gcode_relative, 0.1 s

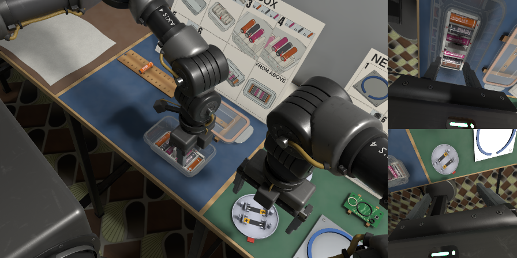R 429 -234 181, 0 0 -100, 15 -99 0, 110. L 464 1 42, 0 0 -100, 99 16 0, 52. Camera 90 -334 825, 44 39 -81, 74 -66 9

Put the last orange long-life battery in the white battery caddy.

T2 G91 G1 X1.7 Y5.6 Z11.5
